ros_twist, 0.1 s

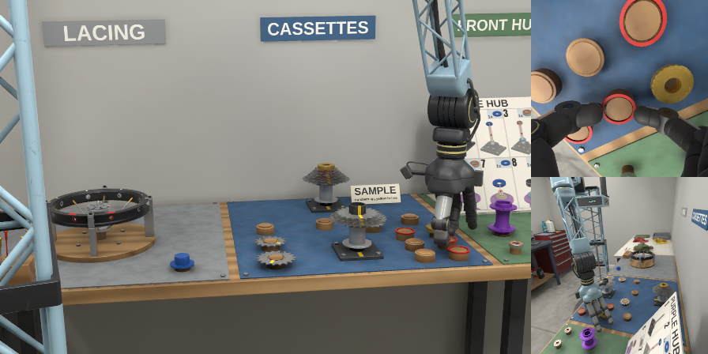R 759 229 20, 0 0 -100, 73 68 0, 34, tips 0 -31 158, 30 117 164, 0 26 160, -30 113 167. Base. Camera -48 -920 489, 32 92 -24, 94 -33 -2

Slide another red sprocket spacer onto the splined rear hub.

twist: {linear: {x: 0.000, y: 0.000, z: 0.000}, angular: {x: 0.00, y: 0.00, z: 0.00}}
gripper: {position: 0.019}
thumb: {thumb_x: 0.000, thumb_y: 0.019, thumb_z: -0.002}
index: {index_x: 0.000, index_y: -0.018, index_z: 0.005}
middle: {middle_x: 0.000, middle_y: -0.010, middle_z: -0.010}
ring: {ring_x: 0.000, ring_y: -0.012, ring_z: 0.010}
cmd_vel: {linear: {x: 0.000, y: 0.000}, angular: {z: 0.00}}
